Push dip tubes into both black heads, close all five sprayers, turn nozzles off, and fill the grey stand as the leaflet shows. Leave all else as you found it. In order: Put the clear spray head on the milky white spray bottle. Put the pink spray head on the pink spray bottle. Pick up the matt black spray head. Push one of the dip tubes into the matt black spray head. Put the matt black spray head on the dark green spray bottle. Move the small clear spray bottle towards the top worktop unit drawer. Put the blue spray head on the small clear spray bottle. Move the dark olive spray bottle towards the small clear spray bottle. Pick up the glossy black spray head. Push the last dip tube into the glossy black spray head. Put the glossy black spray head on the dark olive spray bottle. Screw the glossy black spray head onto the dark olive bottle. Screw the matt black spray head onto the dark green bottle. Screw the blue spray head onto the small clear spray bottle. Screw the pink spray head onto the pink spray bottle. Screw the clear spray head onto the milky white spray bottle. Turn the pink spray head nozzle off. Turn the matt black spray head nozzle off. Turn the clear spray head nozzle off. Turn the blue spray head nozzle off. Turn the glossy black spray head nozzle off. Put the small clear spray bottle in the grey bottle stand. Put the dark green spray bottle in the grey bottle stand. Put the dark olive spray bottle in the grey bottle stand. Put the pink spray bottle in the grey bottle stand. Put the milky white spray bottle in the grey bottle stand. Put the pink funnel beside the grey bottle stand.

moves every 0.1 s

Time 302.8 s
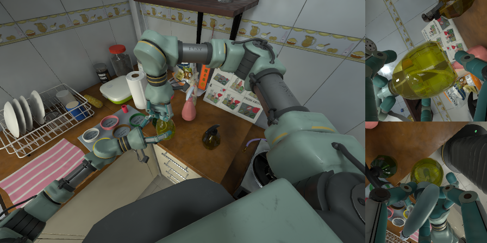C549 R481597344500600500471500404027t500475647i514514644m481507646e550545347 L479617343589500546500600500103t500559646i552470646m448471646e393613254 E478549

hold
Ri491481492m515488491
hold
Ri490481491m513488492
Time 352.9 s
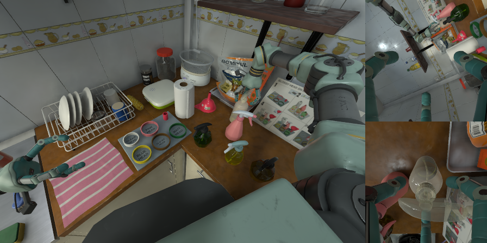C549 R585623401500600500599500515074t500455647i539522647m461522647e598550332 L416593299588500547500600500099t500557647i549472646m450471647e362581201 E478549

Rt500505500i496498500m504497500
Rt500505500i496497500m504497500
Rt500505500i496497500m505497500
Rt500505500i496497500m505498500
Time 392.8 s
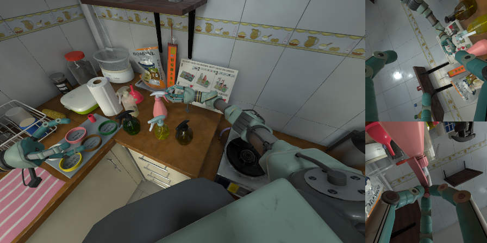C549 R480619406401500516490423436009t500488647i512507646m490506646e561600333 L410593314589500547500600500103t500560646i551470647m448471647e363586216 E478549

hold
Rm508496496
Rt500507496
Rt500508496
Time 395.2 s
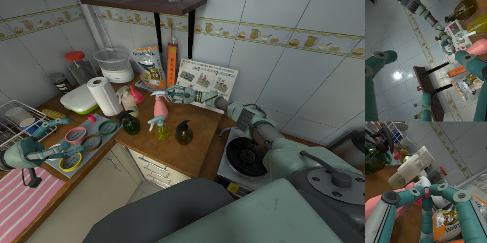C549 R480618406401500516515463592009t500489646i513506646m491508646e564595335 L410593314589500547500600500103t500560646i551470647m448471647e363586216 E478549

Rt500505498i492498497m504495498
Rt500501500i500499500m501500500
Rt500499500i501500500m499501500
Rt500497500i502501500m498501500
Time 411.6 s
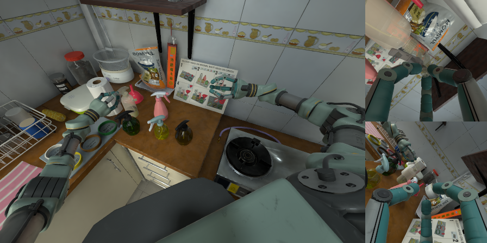C549 R534593386401499516515463592027t500479647i518510646m482511646e616575312 L411615398537500593415460534011t500511646i514491646m489494646e404605275 E478549

L500499497523500558500t500494497i493505496m510505494
L500499498523500557500i492505496m511506494
L500499498522500556500m511505494
L499499498521500553500t500493497
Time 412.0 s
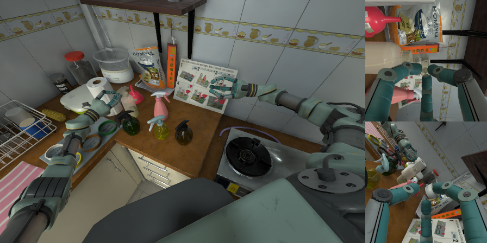C549 R534593386401499516515463592027t500479647i518510646m482511646e616575312 L411615399537500593460410516010t500511646i514492645m489495646e406606275 E478549

L499499498519500548500
L499499498517500542500
L500499498514500536500
L500498498509500524500
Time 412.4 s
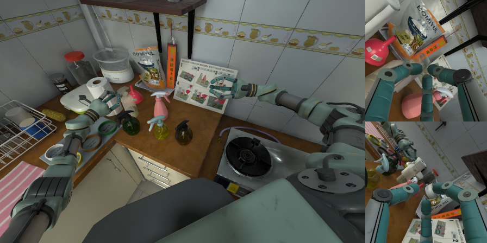C549 R534593386401499516515463592027t500479647i518510646m482511646e616575312 L411615399537500593502400499010t500511646i513492645m488496646e407607275 E478549

L500498498505500513500
Lt499493496m513502494
hold
Li495505497m513501495
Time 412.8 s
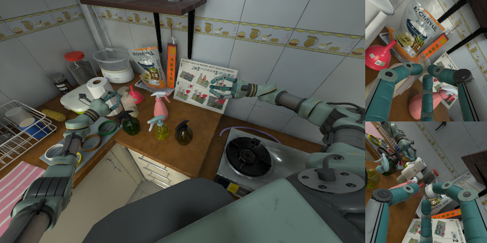C549 R534593386401499516515463592027t500479647i518510646m482511646e616575312 L411615399537500593514401495010t500511646i512492645m488496646e407607275 E478549

hold
Lt500497498i497503498m507501497
Lt500500501i500499500m500501500
Lt500501500i501499500m499499500
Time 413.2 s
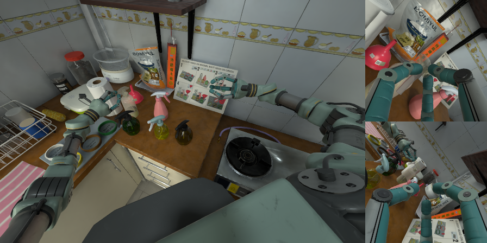C549 R534593386401499516515463592027t500479647i518510646m482511646e616575312 L411615399537500593514401495012t500513646i513492645m487497646e407607275 E478549

Lt500502500i502498500m498498500
Lt500503499i503498500m497497500
Lt500507500i505497501m495495500
Li503499501m496495500
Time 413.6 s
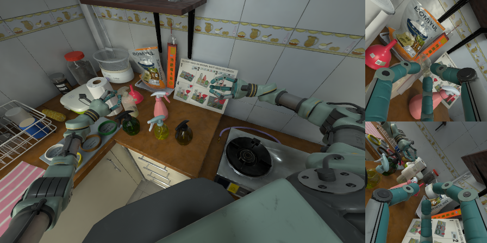C549 R534593386401499516515463592027t500479647i518510646m482511646e616575312 L411615398537500593514401495022t500518646i517490646m483493646e407607275 E478549

hold
Lm499498500
Lt500501500
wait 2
L494498485500500499500t500502500i502499500m499498500
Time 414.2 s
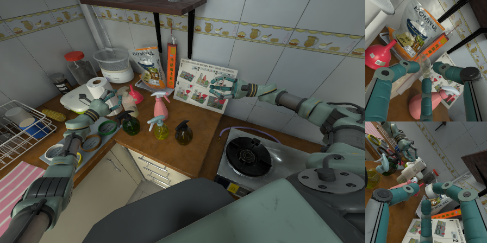C549 R534593386401499516515463592027t500479647i518510646m482511646e616575312 L411615398537500593514401495026t500521646i518490646m481490646e407607275 E478549

L491497473499500497500
L493494467496501489500
L500490470492503479500
L507487477488505472500
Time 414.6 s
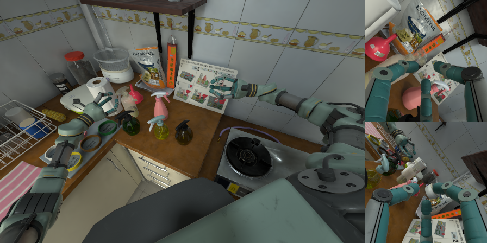C549 R534593386401499516515463592027t500479647i518510646m482511646e616575312 L409613389538500592499400501029t500523646i520489646m480488646e401611266 E478549

L511486483486505469500e489500490
L512485486486505468500e491498493
L512485487485505467500e491497494
L511485486485505467500
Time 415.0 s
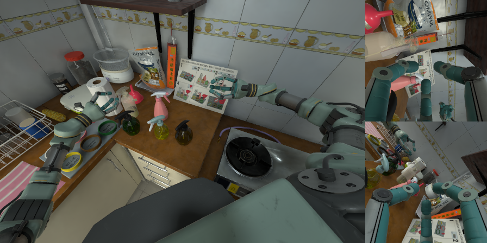C549 R534593386401499516515463592027t500479647i518510646m482511646e616575312 L413609385544500590463409518029t500523646i520489646m480488646e396611261 E478549

L511485486484506468500
L512485485483506468500
L512486485483505469500
L513487485482505469500
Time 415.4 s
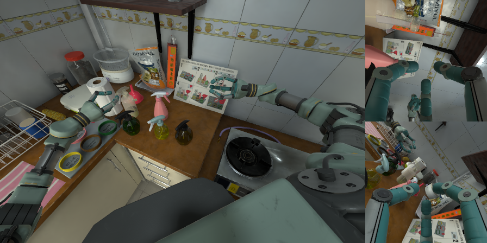C549 R534593386401499516515463592027t500479647i518510646m482511646e616575312 L418604380549500587435434537029t500523646i520489646m480488646e391609259 E478549

L513488486482505469500
L514489485482505469500
L514491485481505469500
L514493484481505470500
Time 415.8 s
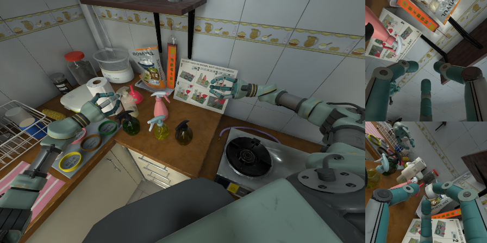C549 R534593386401499516515463592027t500479647i518510646m482511646e616575312 L422601376554500584420470552029t500523646i520489646m480488646e387607256 E478549

L514495484480506470500
L514498483480506470500
L514501484479505471500
L514504484479505471500
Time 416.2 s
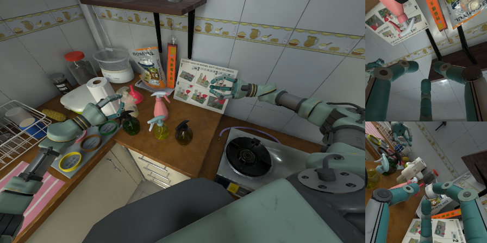C549 R534593386401499516515463592027t500479647i518510646m482511646e616575312 L428602371559500580420512559029t500523646i520489646m480488646e385606253 E478549

L514506485479505472500
L513509485478505472500
L512511486478505472500
L511513487477505472500
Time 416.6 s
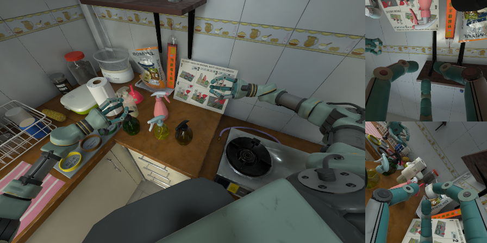C549 R534593386401499516515463592027t500479647i518510646m482511646e616575312 L432605366564500577434551555029t500523646i520489646m480488646e383606251 E478549

L510514488477505473500
L510514488477506473500
L509515489476506474500
L509515489476505474500
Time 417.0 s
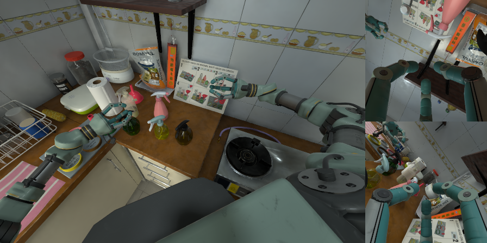C549 R534593386401499516515463592027t500479647i518510646m482511646e616575312 L436610363569500573458582539029t500523646i520489646m480488646e384607250 E478549

L509515490475505475500
L509516489475505475500
L509515489475505475500
L509516489474505476500
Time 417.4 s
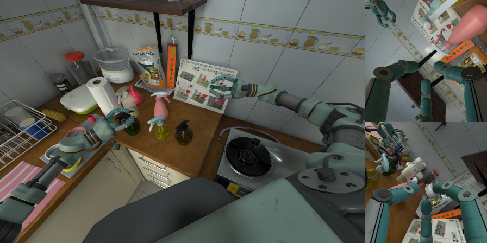C549 R534593386401499516515463592027t500479647i518510646m482511646e616575312 L439616360573500569487598514029t500523646i520489646m480488646e384607250 E478549

L509516489474505476500
L508515490474505477500
L509515490473505477500e505503504
L509515490473505477500e505502505
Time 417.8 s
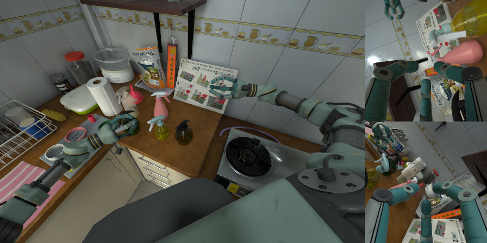C549 R534593386401499516515463592027t500479647i518510646m482511646e616575312 L442622357577500564514597483029t500523646i520489646m480488646e384608250 E478549

L509516489472505477500e504502505
L509516489472505478500
L508515490474505480500
L506510492481504486500
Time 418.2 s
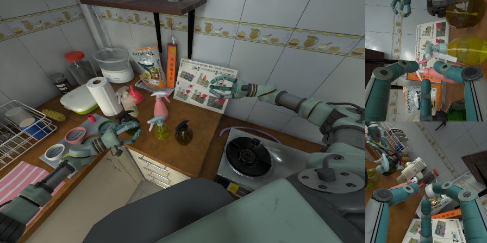C549 R534593386401499516515463592027t500479647i518510646m482511646e616575312 L445627353580500560535581452029t500523646i520489646m480488646e385608251 E478549

L503505495490502492500
L501500497
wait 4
L500499499
L500500500
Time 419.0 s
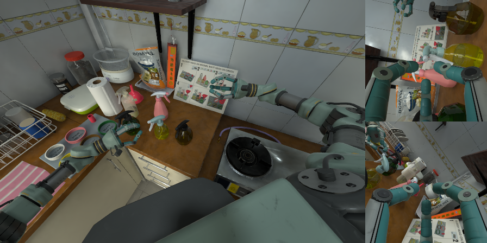C549 R534593386401499516515463592027t500479647i518510646m482511646e616575312 L446628353581500559538576447029t500523646i520489646m480488646e385608252 E478549

hold
hold
hold
L509497506
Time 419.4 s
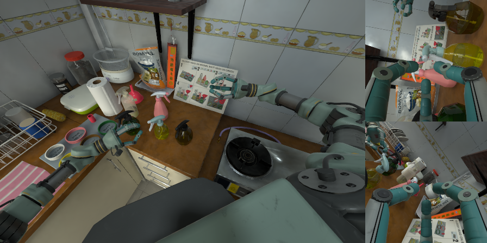C549 R534593386401499516515463592027t500479647i518510646m482511646e616575312 L446629353581500559538576448029t500523646i520489646m480488646e385608252 E478549

L518497513
L524497517501501501500
L523498517
L519498513
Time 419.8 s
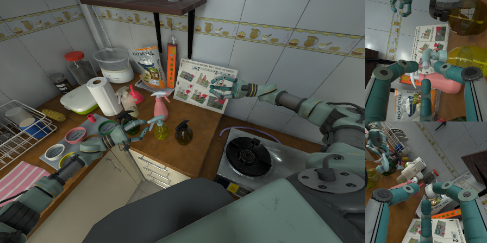C549 R534593386401499516515463592027t500479647i518510646m482511646e616575312 L454628359582500558537577448029t500523646i520489646m480488646e390608258 E478549

L514498509500500500500
L507498504
hold
hold
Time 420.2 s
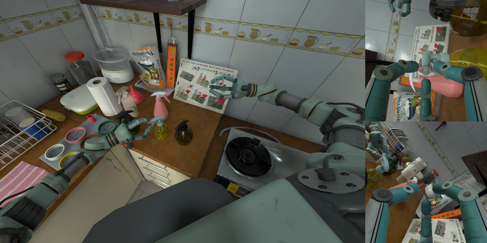C549 R534593386401499516515463592027t500479647i518510646m482511646e616575312 L456628361581500558537577448029t500523646i520489646m480488646e392609260 E478549

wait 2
Lt500497500i497502500m503502500
Lt500496500i496502500
Lt500496500m504502500
Lt500496500i496502500m504502500
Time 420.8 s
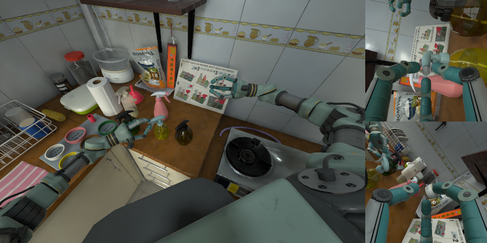C549 R534593386401499516515463592027t500479647i518510646m482511646e616575312 L456628361581500558537577448023t500519646i517490646m483490646e392609260 E478549

Lt500496500i496502500m504502500
Lt500496500i496502500m504503500
Lt500496500i496502500m504503500
Lt500496500i496502500m504503500
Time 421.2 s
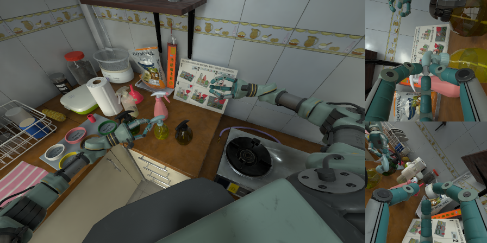C549 R534593386401499516515463592027t500479647i518510646m482511646e616575312 L456628361582500558537577448013t500514646i513492647m488493646e392609260 E478549

Lt500501500i498501500m504502500
Lt500499499m501500499
Lt500496498i495504497m505503497
Lt500492497i490506495m509505495
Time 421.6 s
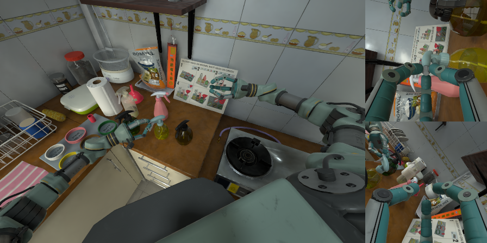C549 R534593386401499516515463592027t500479647i518510646m482511646e616575312 L456628361581500558537577448011t500514646i512493647m489494646e392609260 E478549

Li490506494m509505495
hold
hold
L500499498514500510500
L500499498529500520500
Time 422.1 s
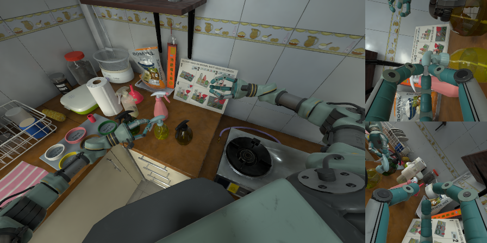C549 R534593386401499516515463592027t500479647i518510646m482511646e616575312 L456628361581500558535579450009t500513646i511493646m490494646e392609260 E478549

L500499498542500529500
L500499499547500534500t500495497i493505496m507503496
L500499499550500536500t500494497m508503496
L500499498551500536500i491506495m509504495
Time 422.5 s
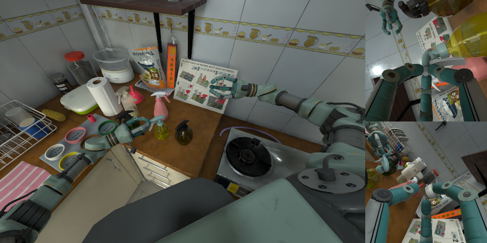C549 R534593386401499516515463592027t500479647i518510646m482511646e616575312 L456628361582500558501600498009t500513646i511493646m490494646e395612259 E478549

L500499498550500536500t500493497i490507494m510505495
L500499498549500535500t500492497
L500499499546500533500m511505494
L500499499542500530500
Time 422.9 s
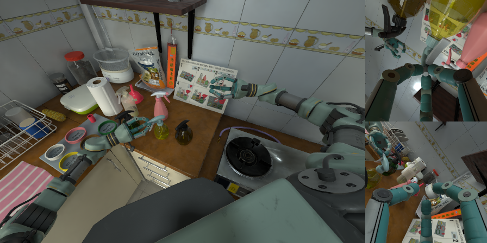C549 R534593386401499516515463592027t500479647i518510646m482511646e616575312 L456628361582500558464578551009t500512646i510492646m489494646e397615258 E478549

L500499499537500526500
L500499498531500522500
L500499499521500515500
Lt500493496i491508494m511503494
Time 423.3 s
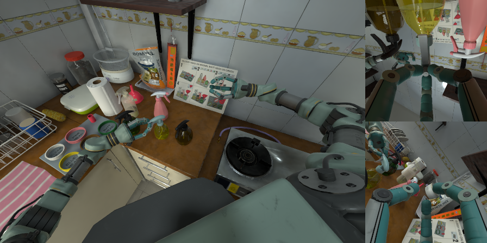C549 R534593386401499516515463592027t500479647i518510646m482511646e616575312 L456628361582500558447541574009t500512646i509492646m489495646e399617257 E478549

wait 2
Li493510495m513502495
hold
Lt500497499i496505498m507501498
Lt500499500i499500500m500500499
